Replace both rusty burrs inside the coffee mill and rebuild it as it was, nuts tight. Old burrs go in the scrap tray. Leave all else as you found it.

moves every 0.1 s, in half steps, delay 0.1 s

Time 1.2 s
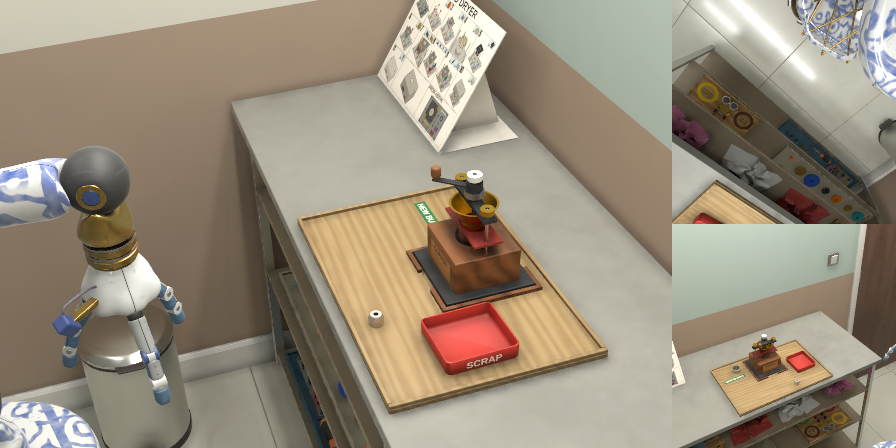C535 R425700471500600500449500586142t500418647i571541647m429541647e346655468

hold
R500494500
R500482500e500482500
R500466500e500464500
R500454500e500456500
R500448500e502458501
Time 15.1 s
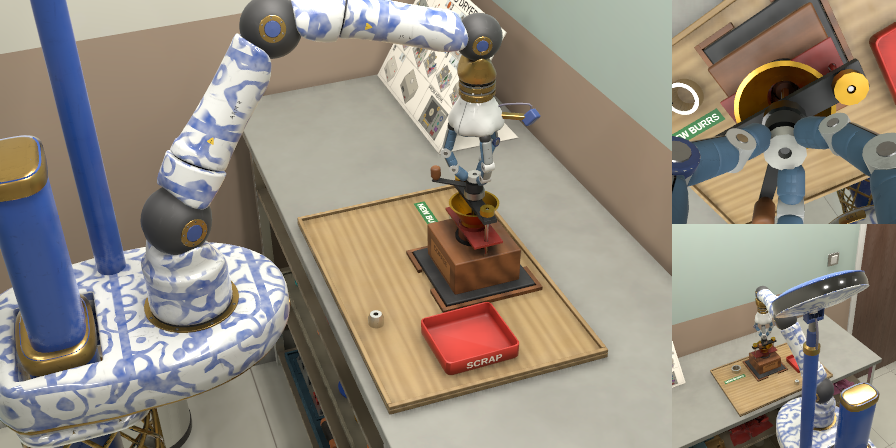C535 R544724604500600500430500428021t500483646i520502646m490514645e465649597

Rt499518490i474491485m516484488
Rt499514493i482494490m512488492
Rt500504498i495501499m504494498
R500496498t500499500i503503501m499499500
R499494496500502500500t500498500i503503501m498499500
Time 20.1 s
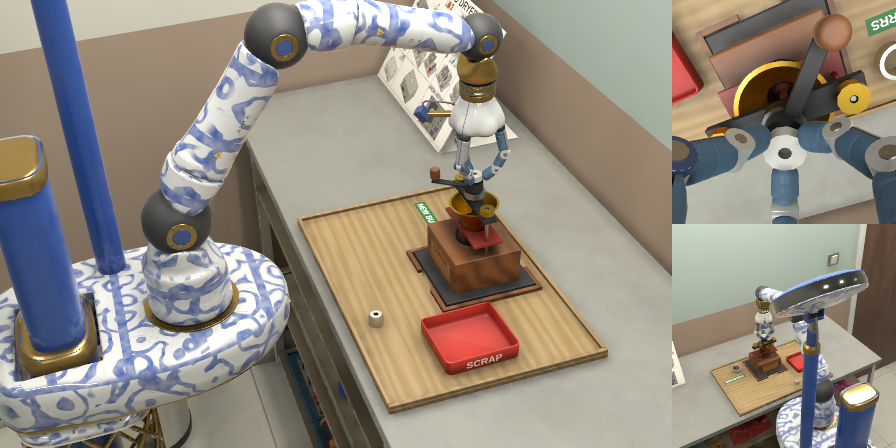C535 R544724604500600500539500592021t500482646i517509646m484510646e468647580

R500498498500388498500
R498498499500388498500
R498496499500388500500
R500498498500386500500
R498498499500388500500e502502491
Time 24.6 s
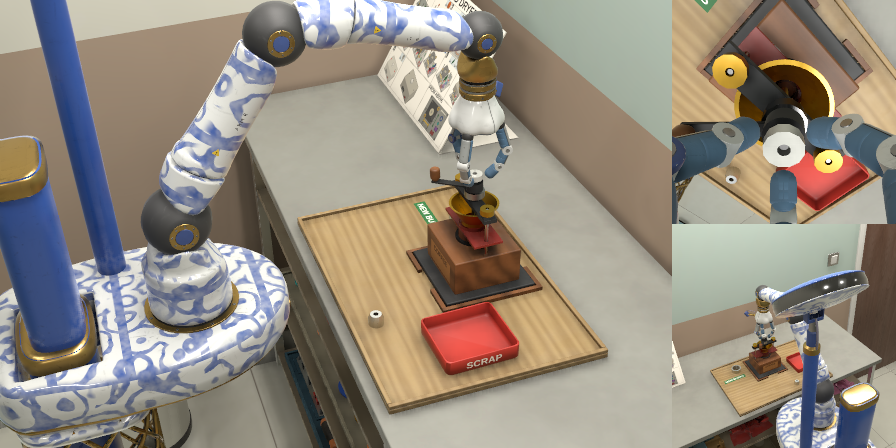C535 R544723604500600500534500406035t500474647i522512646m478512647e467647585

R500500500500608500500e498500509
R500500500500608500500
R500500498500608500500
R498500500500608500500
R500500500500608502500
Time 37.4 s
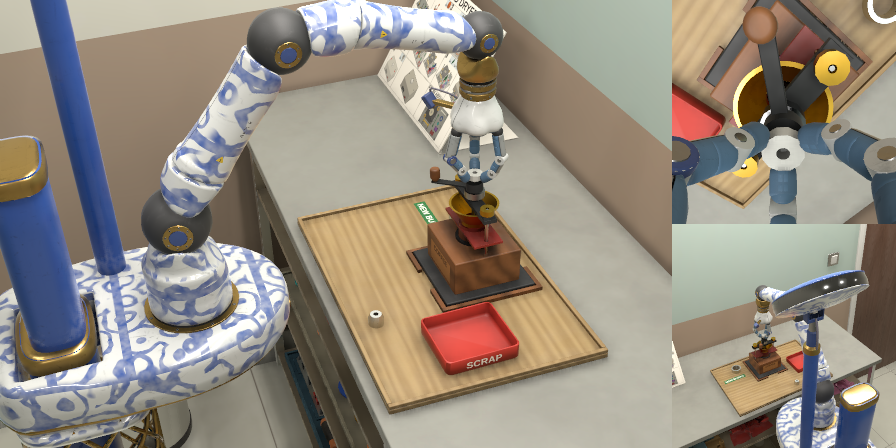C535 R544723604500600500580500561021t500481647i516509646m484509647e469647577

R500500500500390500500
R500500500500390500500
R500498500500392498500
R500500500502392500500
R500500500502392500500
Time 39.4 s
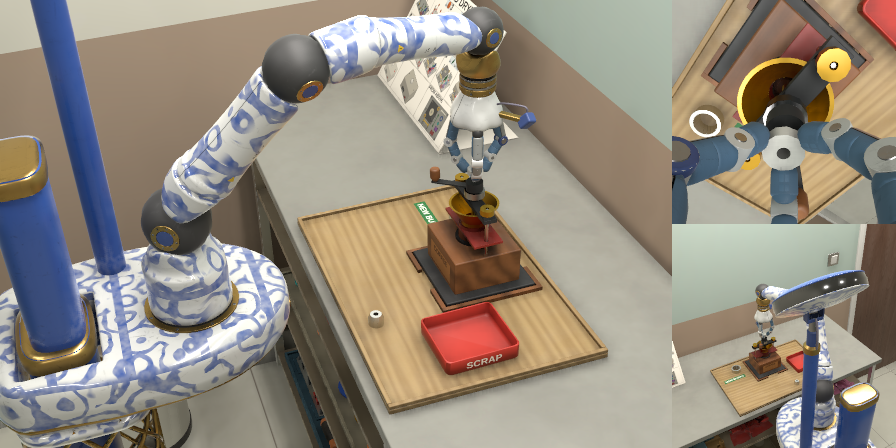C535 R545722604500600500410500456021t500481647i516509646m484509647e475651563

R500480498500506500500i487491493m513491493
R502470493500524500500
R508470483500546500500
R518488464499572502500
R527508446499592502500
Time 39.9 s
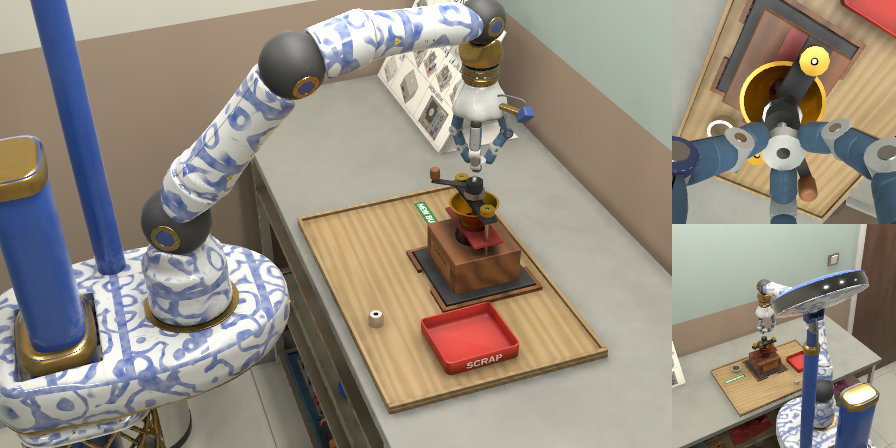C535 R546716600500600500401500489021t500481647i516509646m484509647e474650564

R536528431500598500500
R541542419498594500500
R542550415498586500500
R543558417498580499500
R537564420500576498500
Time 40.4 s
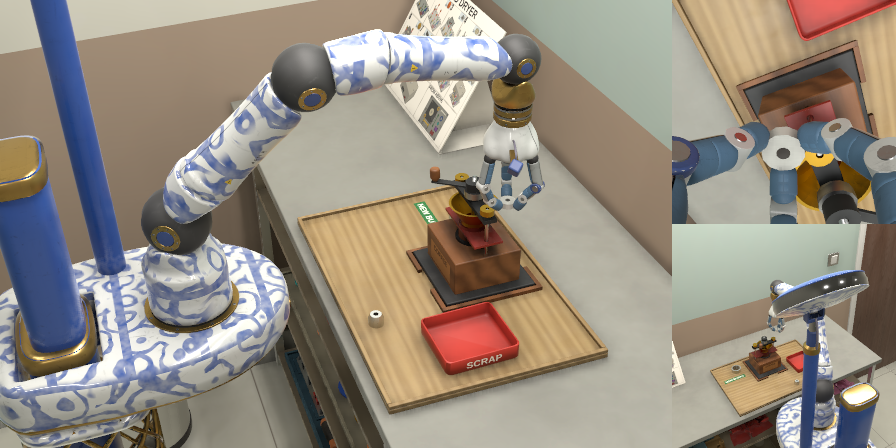C535 R557728578500600499427500568021t500481647i516509646m484509647e480655560

R536568423500574500500
R535576427498572500500
R533582436498570499500
R527588446498570499500
R523592453500570498500
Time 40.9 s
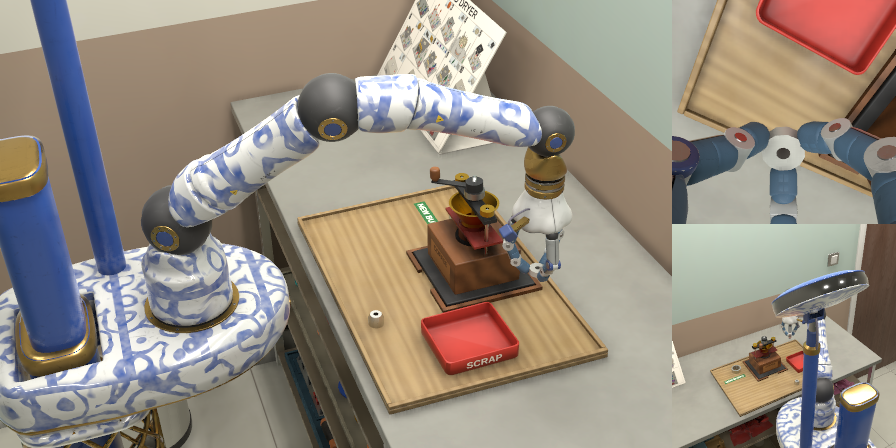C535 R567749560499600499487501599021t500481647i516509646m484509647e489666556

R518596464500566498500
R512592476498560499500
R507574488500542498500
R503554495500526500500
R499532496500512500500
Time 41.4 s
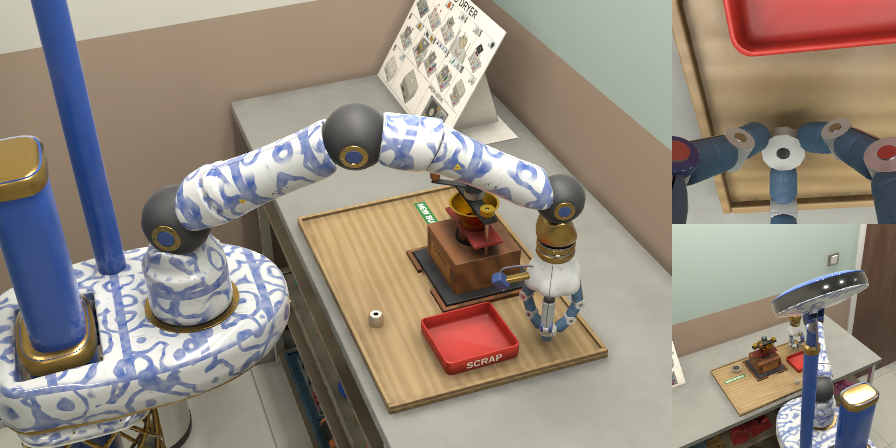C535 R570771554499600499534501594021t500481647i516509646m484509647e496677555

R500516500
hold
hold
R500500500500500500500t500509497i490494495m510493495
Rt500503499i496498499m503498499
Rt500499500i501500500m499500500
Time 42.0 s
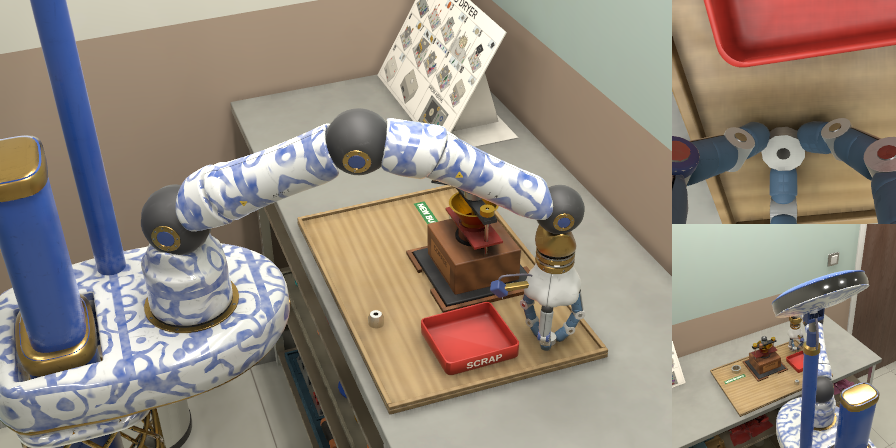C535 R570773554500600499535501593021t500481647i516509646m484509647e496677555

Rt500499500i501500500m499501500
R500496502t500498500i502501500m499501500
R499490502t500498500i502501500m498501500
R498474500t500494499i505503499m495503499
R498456500500502500500t500490500i509505500m491506500
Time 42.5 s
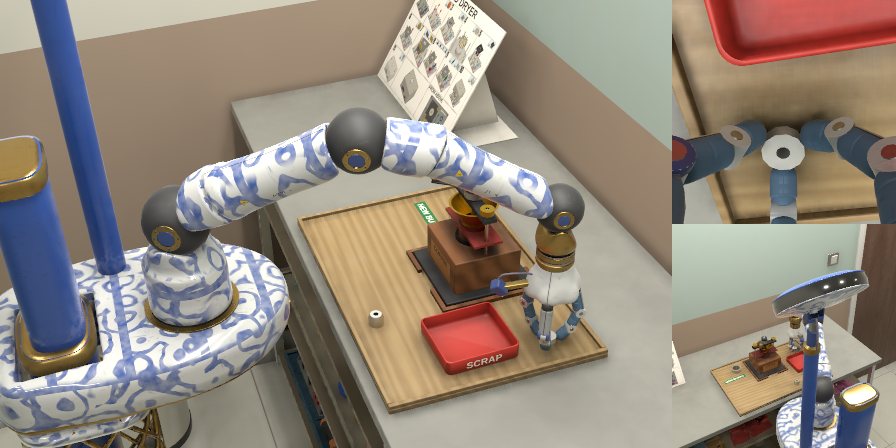C535 R570772554500600499535501594027t500478647i519510647m481510647e495676555

R499430504500508500500t500491500i508505500m492505500
R496410509500510500500
R490398517500512500500
R486394526500514500500
R483398537500516502500
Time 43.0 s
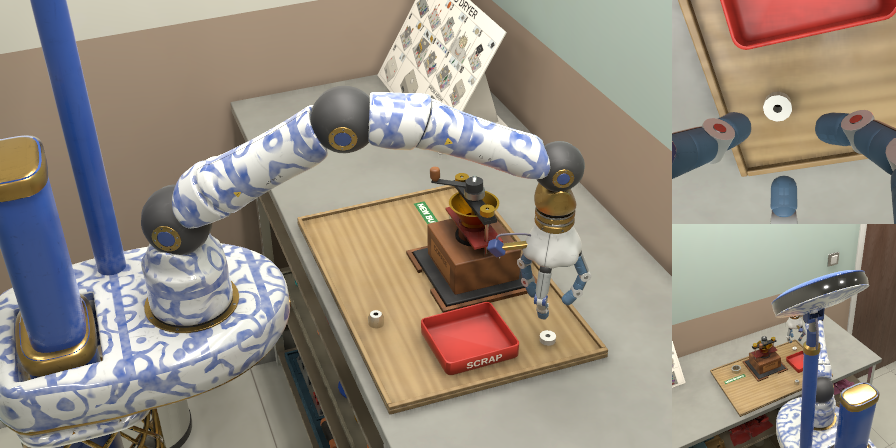C535 R568749557501600499543501590047t500468647i527515647m473516647e488665559

R477404547500518502500
R471414557500520502500
R465422567500520502500
R462434578500520500500
R458446585500522500500
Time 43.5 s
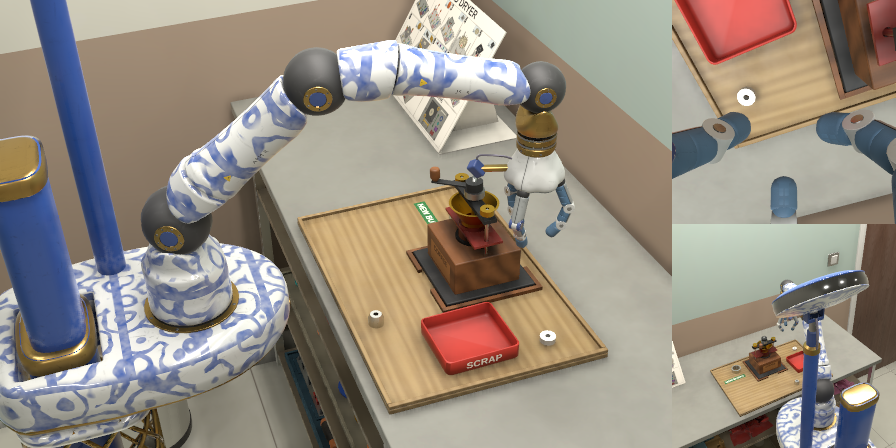C535 R560725572500600499559501581047t500468647i527516647m473516647e479654567

R453458590502524501500
R453472592502526501500
R455488590500530502500
R457502583500532502500
R470512559502528501500
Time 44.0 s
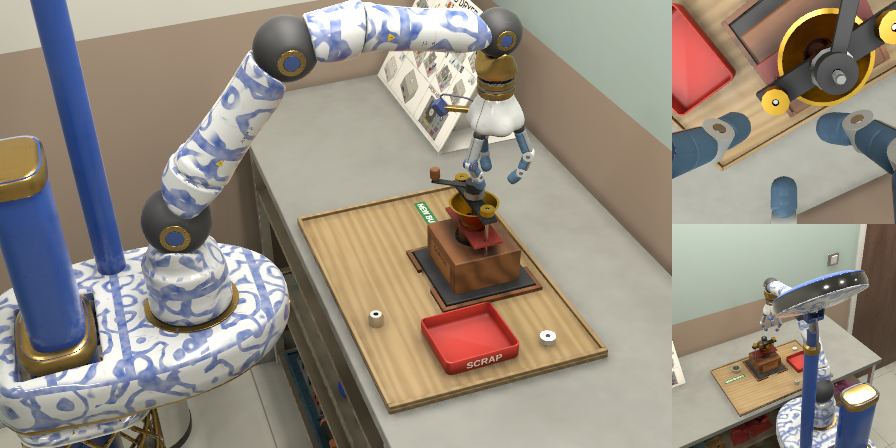C535 R548717597500600499578500563047t500468647i527516647m473516647e469647577

R482514536502522501500
R492508517
hold
R500500500500500500500
hold
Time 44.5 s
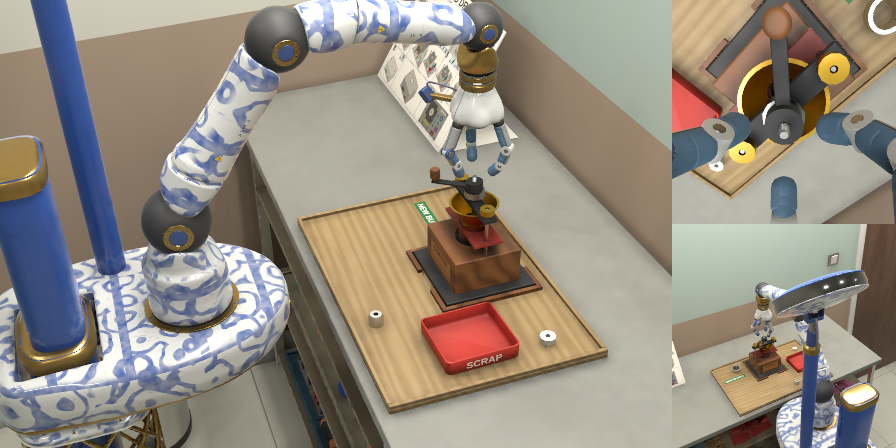C535 R544719604500600500585500552047t500468647i527516647m473516647e468646578

hold
R500510498500496500500
R501522498500492500500
R502532500500492500500
R502536500500492500500
R500528500
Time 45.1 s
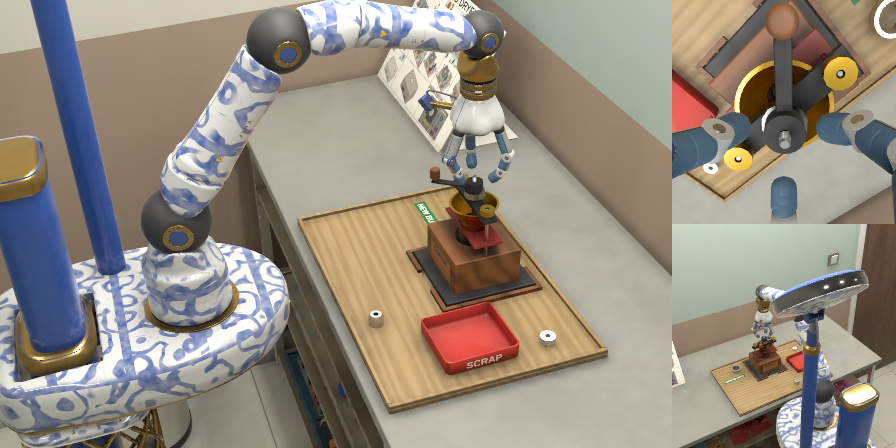C535 R545725604500600500583500556047t500468647i527516647m473516647e470647578

R500518500
R500508500
hold
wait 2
Rt500506500i496497500m505497500
R500500500
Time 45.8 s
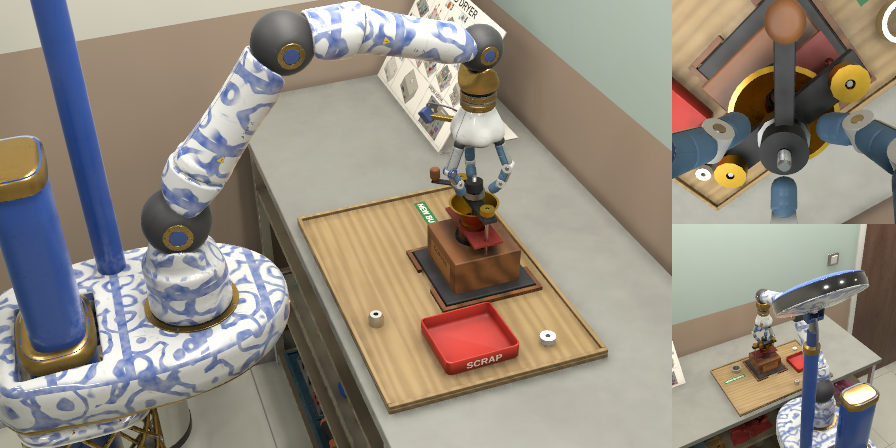C535 R545728604500600500582500558047t500468647i527516647m473516647e470648578

Rt500506500i495497500m505497500
Rt500506500i495498500m505497500
Rt500506500i495498500m505497500
Rt500506500i495498500m505497500
Rt500501500i495497500m505497500
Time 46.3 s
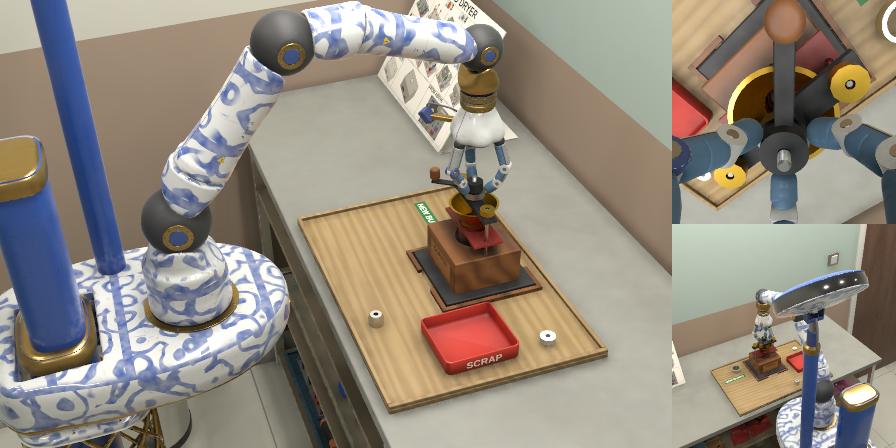C535 R545728604500600500582500558029t500478647i520512647m481511647e470648578

Ri500499500m505497500
Rt500504498i497498498m503498498
Rt500510497i492495496m508496496
Rt500511496i489494495m510495495
hold
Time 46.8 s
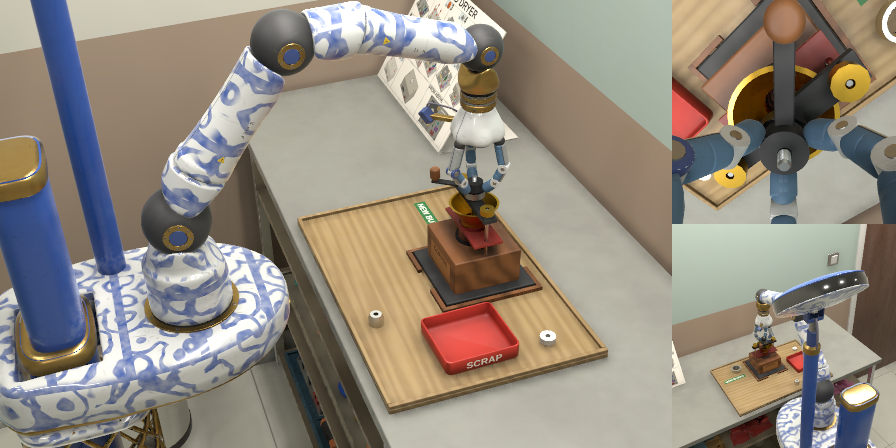C535 R545728603500600500582500558025t500480647i519511647m483510647e470648578

R500496500i489493495m509494495
R500488500i490493495
R500476500
R498462500
R486460495t500511495i488492494m511494494
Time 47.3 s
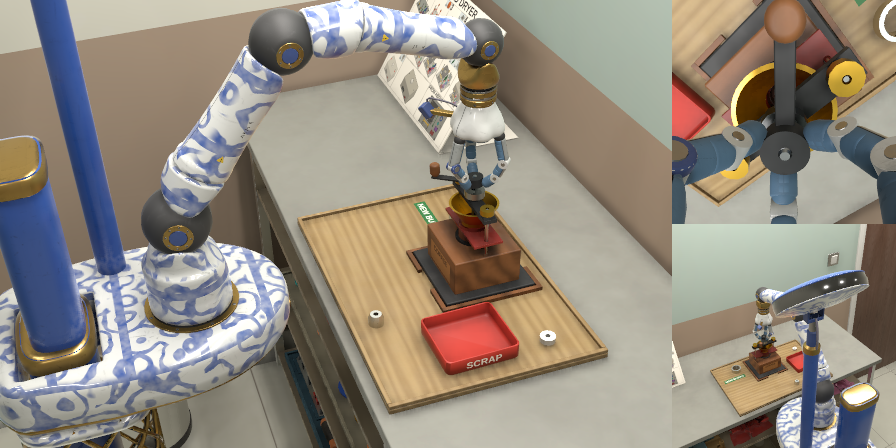C535 R545724603500600500582500558025t500480647i519511647m484509646e469647578

R470468487502502501500t500509496i490493495m509495496
R451486477503504503500t500510496i489492495
R432508470501504506500t500511496i487491494m510494495
R421530466501504506500t500512495i486491493m512493494
R421546465501504504500
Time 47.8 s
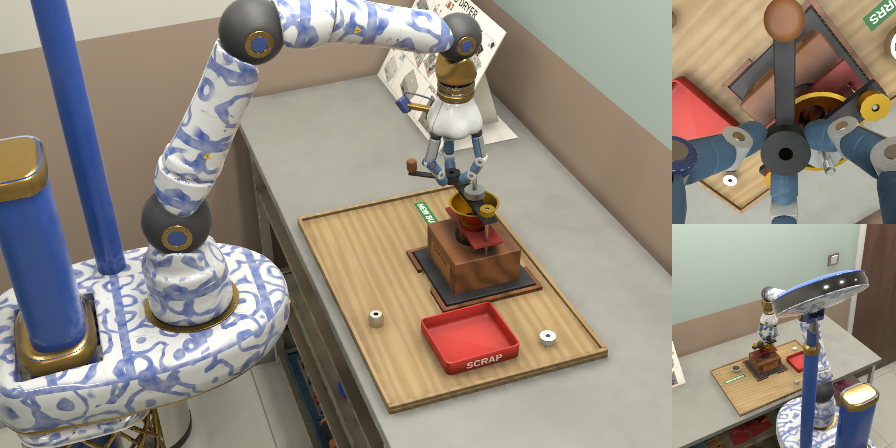C535 R530723597498600502583501555025t500480647i519511647m484510646e456639574

R428560467501502504500i485490493
R437570471501502504500
R447578477501504504500
R453586479501504504500
R463592483501502504500
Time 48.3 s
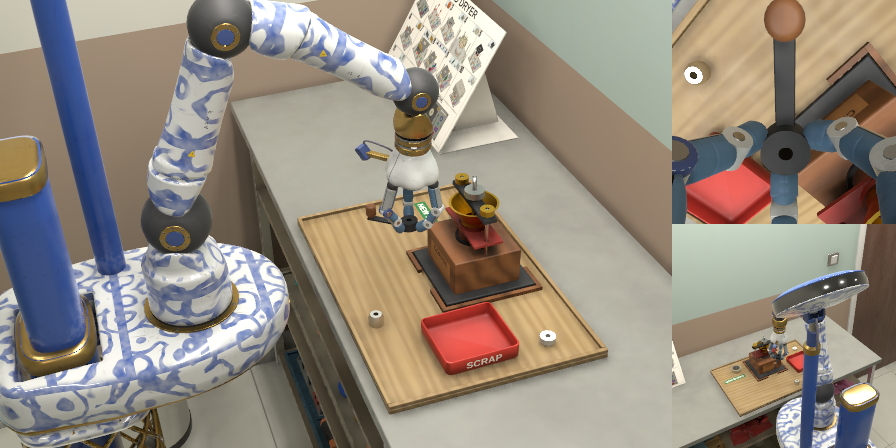C535 R513744590495600503585503553024t500480647i519511647m484509646e450637572

R472594487
R481592490499502502500e550520495
R486588495
R493576498500502502500
R496554499
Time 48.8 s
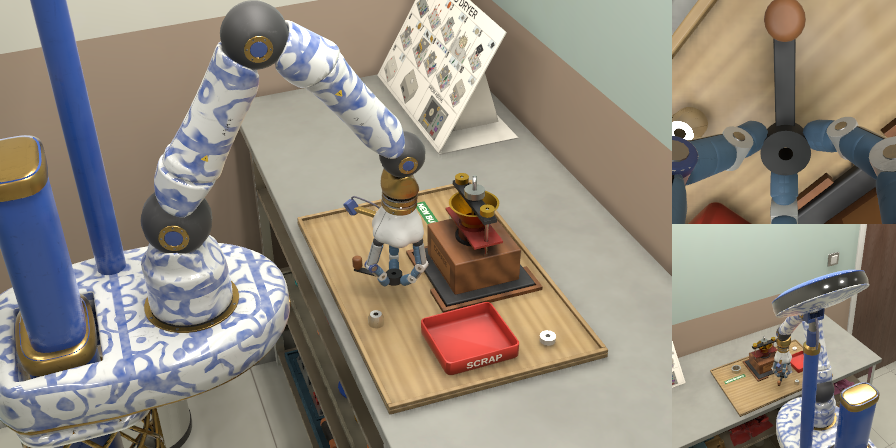C535 R508768587493600503586505552024t500480647i519511647m484509646e464643572

R498534499
R500518500
R500508500
hold
hold
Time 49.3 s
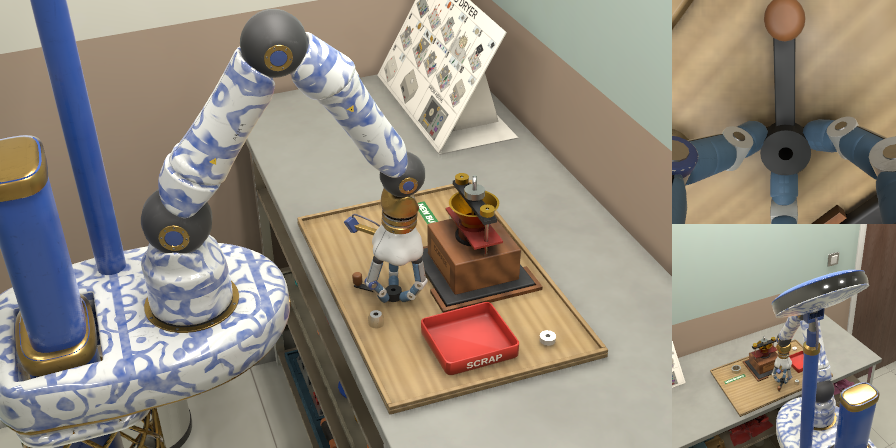C535 R508774587493600503586505551024t500480647i519511647m484510646e467645572

hold
Rt500506497i492495496m506496497
R500498500t500501500i499500500m501500500
Rt500499500i501500500m499500500
R500498500t500499500i501501500m499501500
R500496500t500498500i502501500m498501500
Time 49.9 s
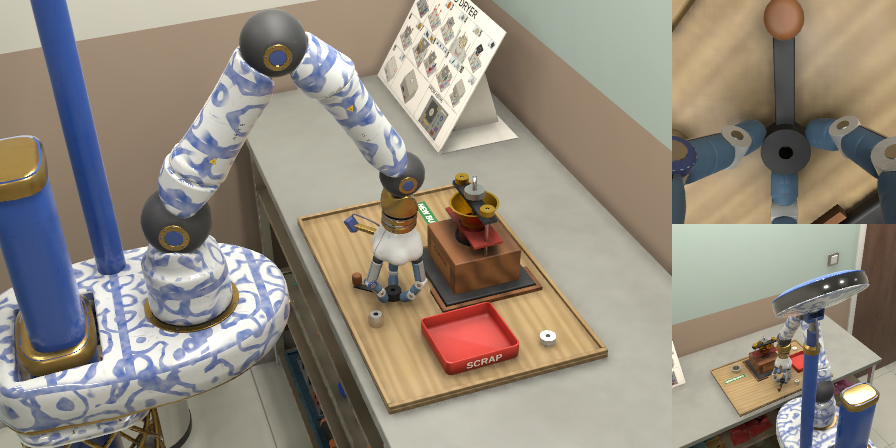C535 R508773587493600503586505551028t500478647i521512648m483510646e467645572

R500490500t500498500m498501500
R500474500t500491499i507503499m492504500
R500454500t500490499i508504499m490506500
R500428500500504500500
R500408500500510500500i503502500
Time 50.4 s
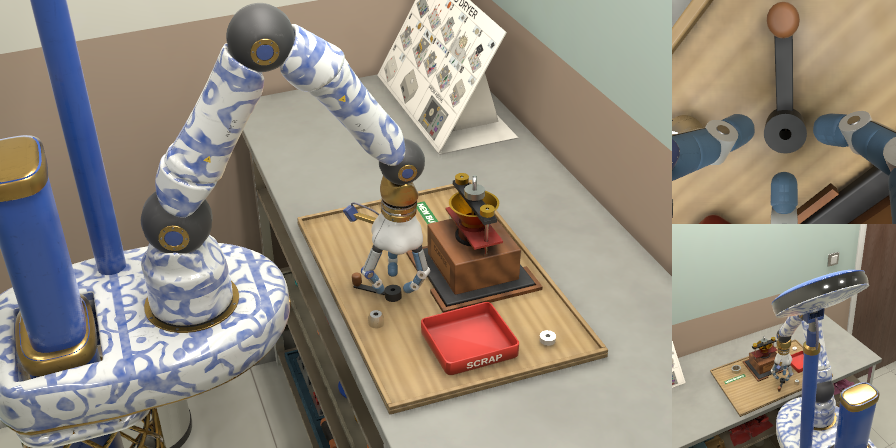C535 R508763587493600503586504550047t500468647i528516647m474515646e459641571

R505398503498526500500
R512392507496544501500
R523394511494566501500m499500500
R537400515494584501500
R556410525494594501500
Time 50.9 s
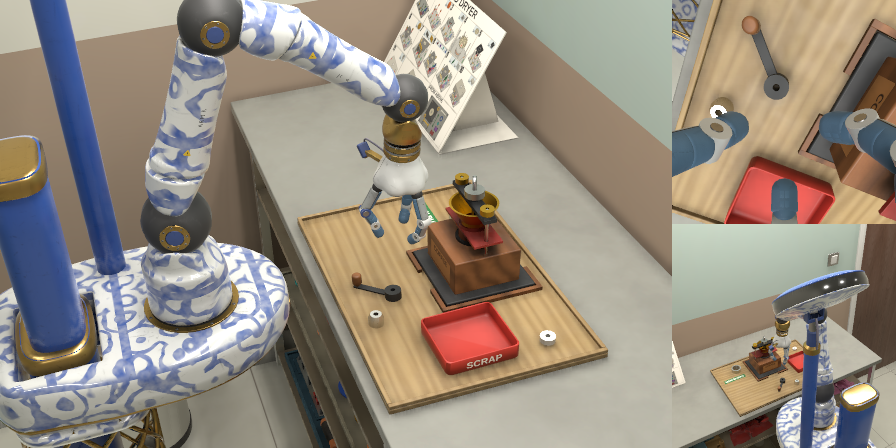C535 R513735590495600503600505503050t500467646i529517647m471517646e446635572

R570422530494602501500
R579440535494606501500
R584458538494610500500
R582476537496612499500
R575492535495612497500
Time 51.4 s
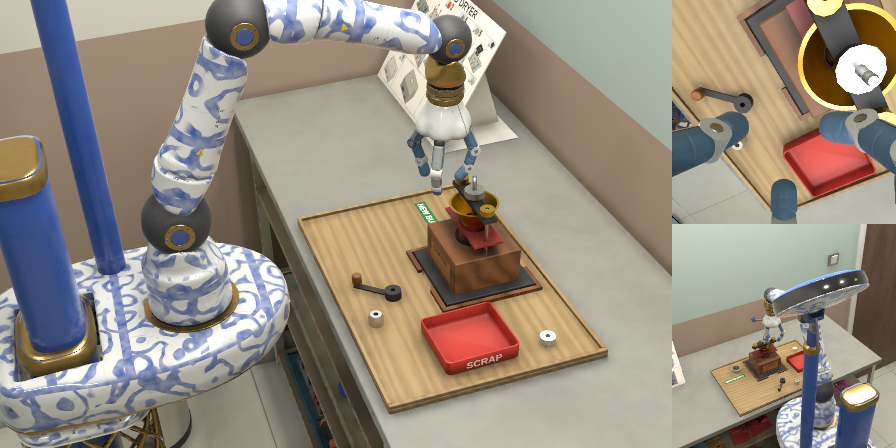C535 R533720599497600502556503417050t500467646i529517647m471517646e459641578

R561504528495608497500
R547512521497598497500
R528512511499576496500
R514510507500550498500
R504506501500524498500
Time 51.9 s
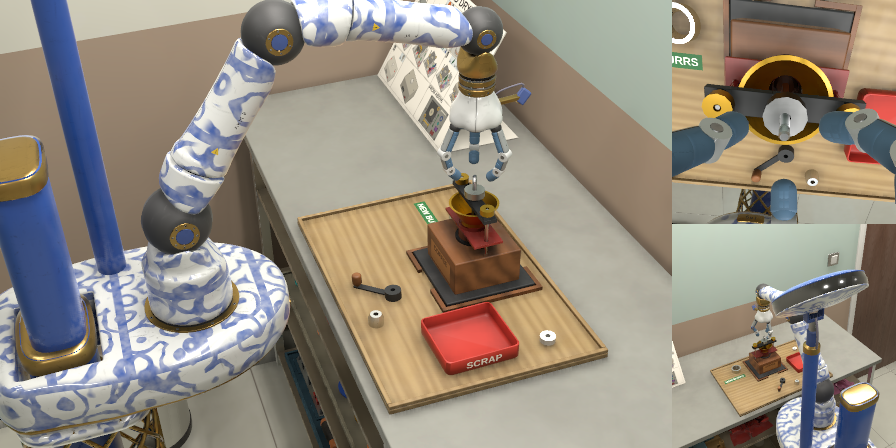C535 R544721604499600500479500402050t500467646i529517647m471517646e467647585

hold
hold
R500506500
R500516500
R500528500
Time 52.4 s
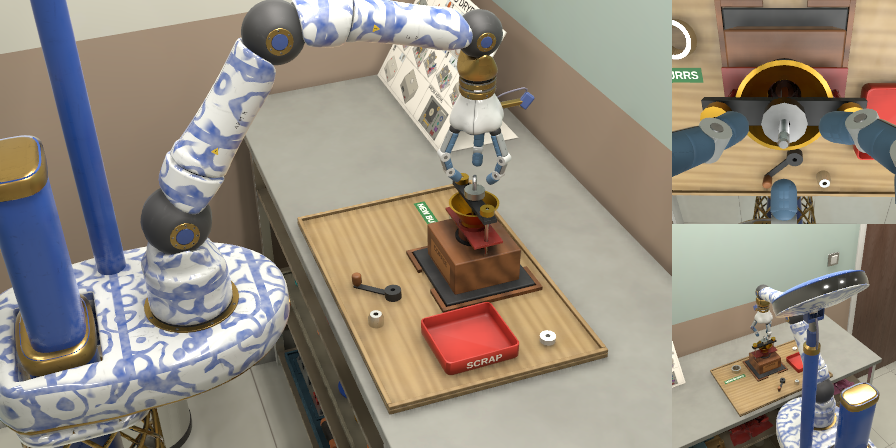C535 R544724604500600500477500403050t500467646i529517647m471517646e467647585

R500534500
R500532500
R500528500
R498520499
R500512500
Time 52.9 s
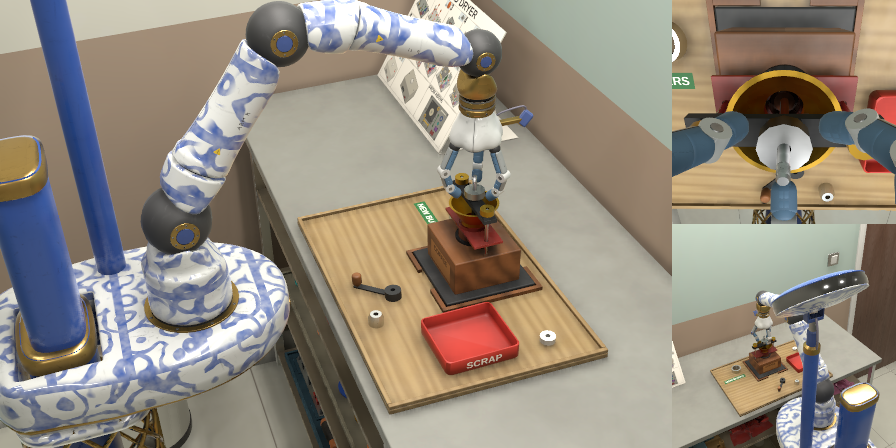C535 R544732604500600500477500403050t500467646i529517647m471517646e468648586

R500506500
hold
hold
hold
Rt500505500i496497500m504498500
hold
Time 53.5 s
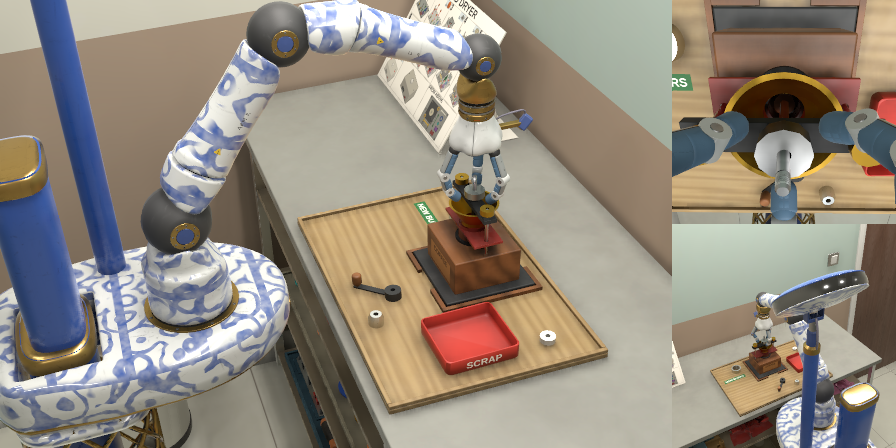C535 R544732604500600500477500403049t500468646i528516647m472516646e468648586

Ri495497500
Rt500505500i495497500m504498500
Rt500505500i495498500m504498500
Ri495498500m504498500
Rt500505500i495497500m504498500
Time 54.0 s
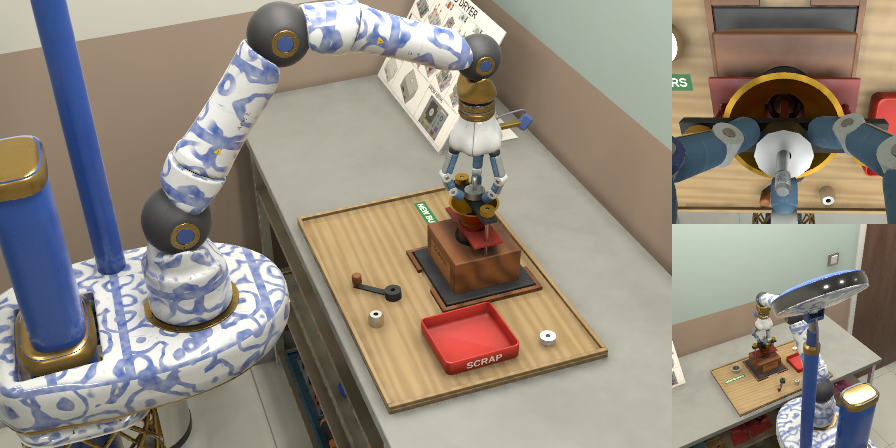C535 R544732604500600500477500403035t500475647i521513647m478513646e468648586

Rt500499500i500499500m504498500
Rt500503499i496497498m503498499
Rt500507497i490494495m508495496
Rt500509497i489494495m508495496
Rm508495496
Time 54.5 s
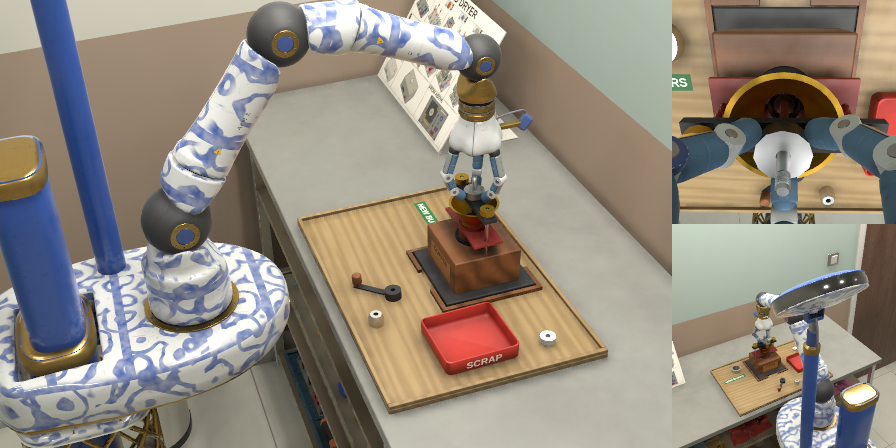C535 R544732604500600500477500403032t500476647i520511646m479512646e468648586

R500494500t500508497i490495496
R500486500
R500474500
R500458500
R501448498500504500500
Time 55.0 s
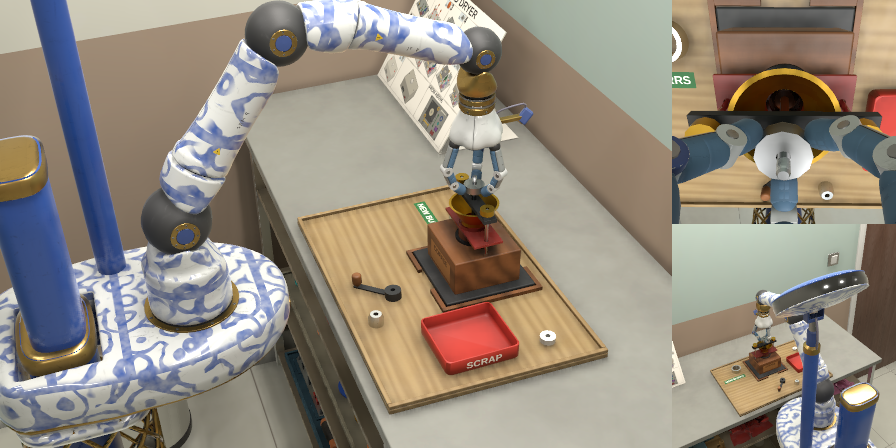C535 R544727604500600500477500403031t500477646i520512646m479512646e467647585

R504448493500508500500t500509496i488493494m510493495
R517460477500514500500t500510496i487493494m512493495
R536480454500524500500t500511496i487493494
R549508440500530502500m513493494
R556534430500528500500i487492494
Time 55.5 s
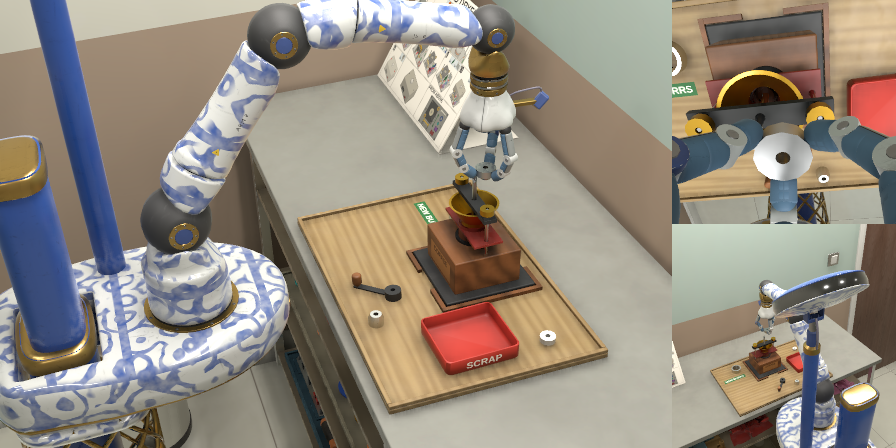C535 R551720595500600500460500408031t500477646i519512646m479512646e472649583

R556554428500526500500
R551568433500522500500
R545580443500520498500
R539588451500518498500
R531594459500516498500
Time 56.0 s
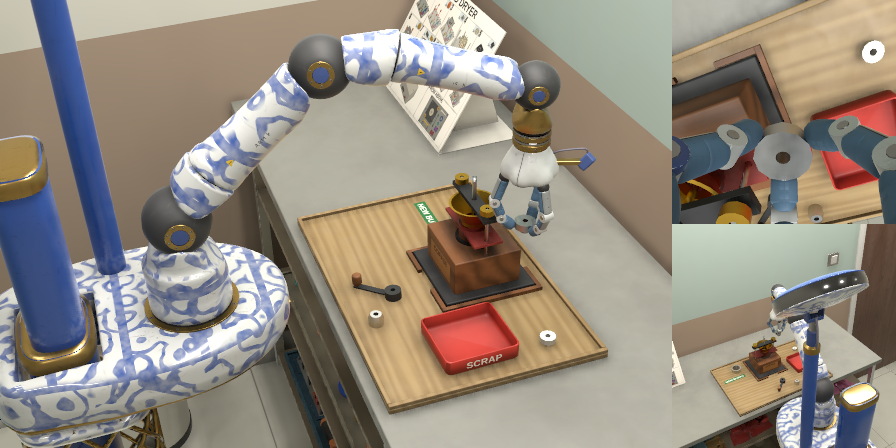C535 R565739578500600501442500419031t500477646i519511646m479512646e485661579

R525600469500516498500e536542487
R517602479500514498500e532542490
R511602485500512498500
R504588493500510498500
R501566498500506500500
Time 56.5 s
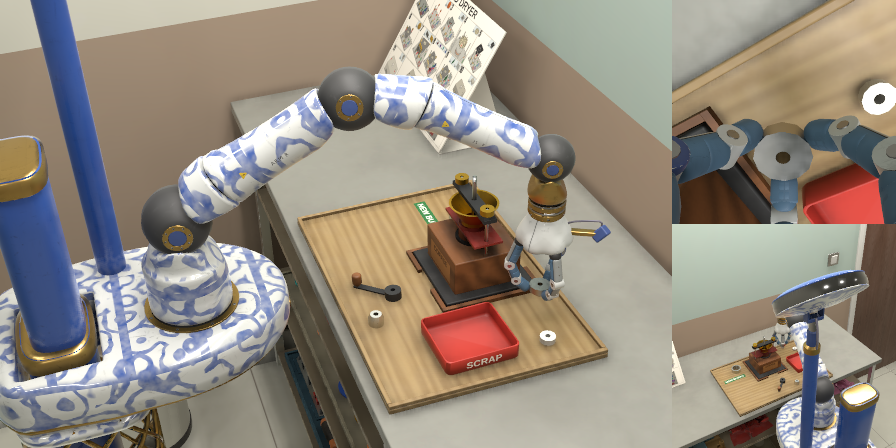C535 R569766572500600500432500427031t500477646i520511646m479512646e494673577

R500544500500504500500
R500524500
R500508500t500509496i489494495m510493496
Rt500507497i491495496m508494497
R500502500
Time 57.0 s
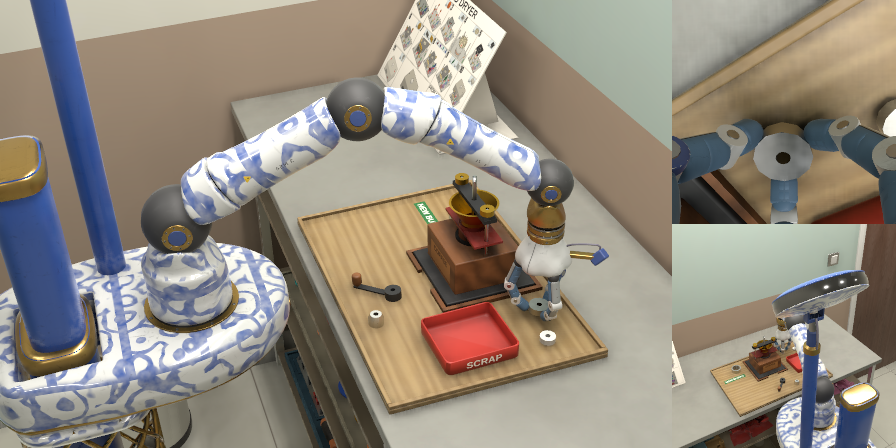C535 R570772572500600500431500428031t500477646i519512646m479512646e496676578

hold
Rt500508497m509494496
Rt500504498i495497498m505497498
R500500500t500501500i499500500m501500500
Rt500499500i501500500m499501500
Rt500498500i501501500m498501500
R498498500t500498500i502501500m498501500
R498496500t500497500i502501500m498501500
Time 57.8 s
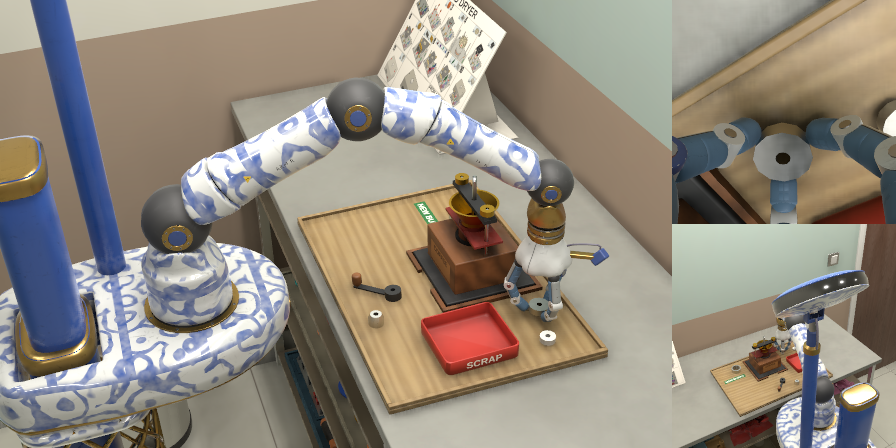C535 R570773572500600500431500428035t500474646i521513647m477513646e496676578

R500486500t500495500i506503500m496502500
R500474500t500495500
R498454500500502500500
R497430503502504500500m499501500
R493412506502508501500
